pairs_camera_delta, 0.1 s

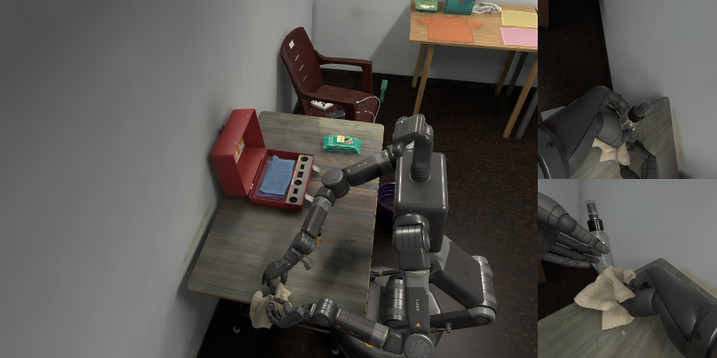R 26 433 1701, -6 89 44, -95 8 -29, 0, tips 23 41 124, 22 56 127, 5 41 123, -12 47 121, -27 85 110. L 11 456 1588, -61 -39 69, 46 -89 -9, 27, tips 6 -26 123, 20 -65 125, 4 -70 126, -13 -68 122, -27 -64 109. Base. Camera 2257, -4 -71 -71

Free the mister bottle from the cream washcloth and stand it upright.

R: position x=-1 y=+1 z=+4 rotation rx=+0.3 ry=+0.2 rz=+0.1 thumb thumb_x=-1 thumb_y=+39 thumb_z=-25 index index_x=-4 index_y=-32 index_z=-16 middle middle_x=+0 middle_y=-6 middle_z=-4 ring ring_x=+0 ring_y=+0 ring_z=+0 | L: position x=-2 y=-4 z=-3 rotation rx=+5.0 ry=+0.1 rz=-0.5 grip=-15 thumb thumb_x=+11 thumb_y=-41 thumb_z=-18 index index_x=+0 index_y=+23 index_z=-9 middle middle_x=+0 middle_y=+15 middle_z=-6 ring ring_x=+0 ring_y=+6 ring_z=-2 little little_x=+0 little_y=-1 little_z=+0
